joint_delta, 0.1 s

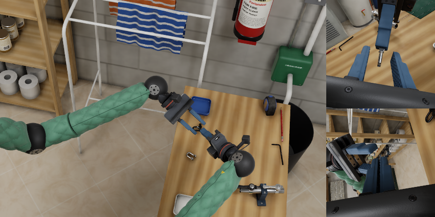R joints 39 16 -15 76 -90 86 4, 921 -111 188, 3 94 -34, 32 -33 -89, 2. L joints 34 3 -19 86 61 -68 106, 916 -79 187, 34 -85 -40, -88 -14 -46, 36. Torso joints 777. Camera 183 -776 1619, 38 47 -80, 83 -56 6

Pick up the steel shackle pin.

R500500500501500500500498 L499500500502499500501499
